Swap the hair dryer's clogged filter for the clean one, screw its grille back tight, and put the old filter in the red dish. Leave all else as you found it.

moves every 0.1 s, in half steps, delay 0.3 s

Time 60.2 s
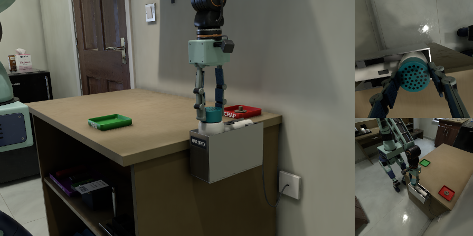C513 R522546473501600501419501441058e462425434

R499500498498600501500
R500500500498576501500
R500500500498546501500
R500500500498532501500
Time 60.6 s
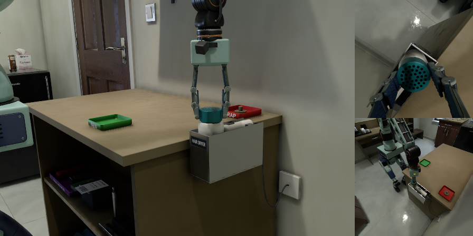C513 R522546473500600501401500514058e459424439

R500500500500532500500
R500500500500532500500
R500500500500530500500e500500503
R500500500500532500500
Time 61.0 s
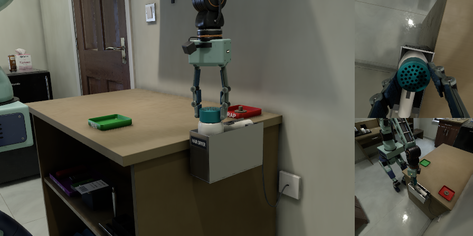C513 R522546473500600500414500551058e457424444

R500500497500530500500
R500500500500500500500
hold
hold
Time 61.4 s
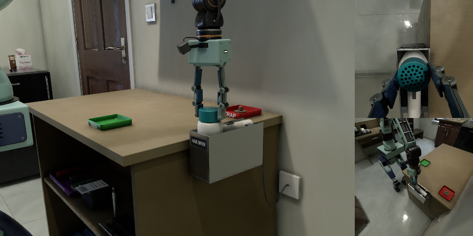C513 R522546473500600500426499567058e457424445

hold
hold
R501500502500498500516
hold
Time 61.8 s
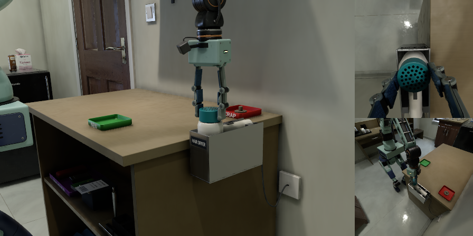C513 R522546473500600500424500564058e457424445

hold
hold
R499500498500500500540
R500492500500500500540
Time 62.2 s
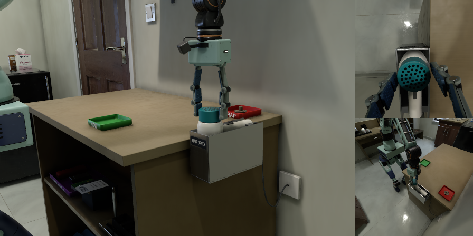C513 R522546474500600500423500564074e457424445

R500480500500500500540
R500456500500500500540
R500432500500500500533
R492414496
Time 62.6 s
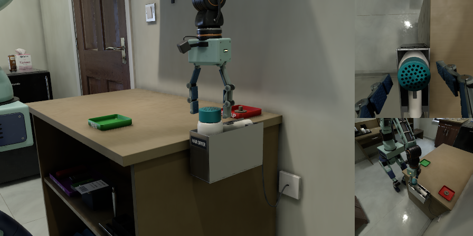C513 R522545474500600500423500564098e457424445

R477406489
R465410483
R455424479
R457448482
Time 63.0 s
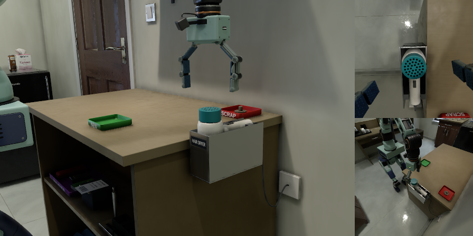C513 R520527472500600500423500564138e448416441

R468468486
R483484493
R495496496
hold
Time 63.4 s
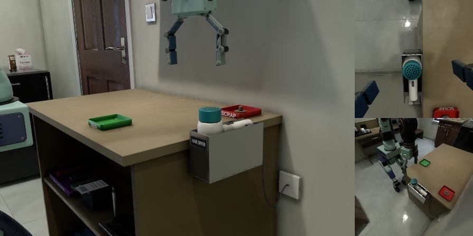C513 R511514469501600500423500564138e437409436

hold
R500500500
hold
hold
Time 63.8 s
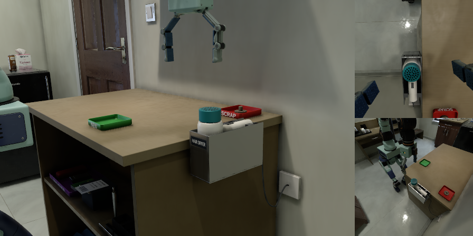C513 R511514468500600500423500564138e436409436

hold
hold
hold
hold
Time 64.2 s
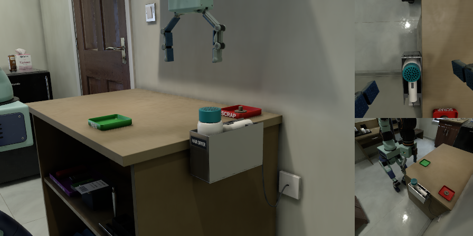C513 R511514468500600500423500564138e436409436

hold
hold
hold
hold
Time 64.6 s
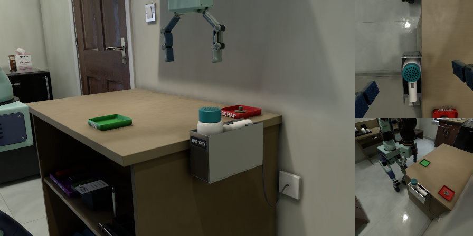C513 R511514468500600500423500564138e436409436

done
